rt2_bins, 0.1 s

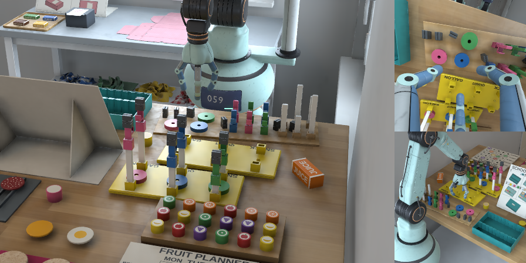R 374 -18 142, 0 1 -100, 29 96 1, 73, tips 0 -46 147, 38 22 147, -38 22 147. Base. Camera 1990 338 862, -87 -19 -46, -22 98 1

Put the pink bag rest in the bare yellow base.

0 129 116 116 128 127 134 187 128 142 126 112 119 122 143 119 122 128 128 128
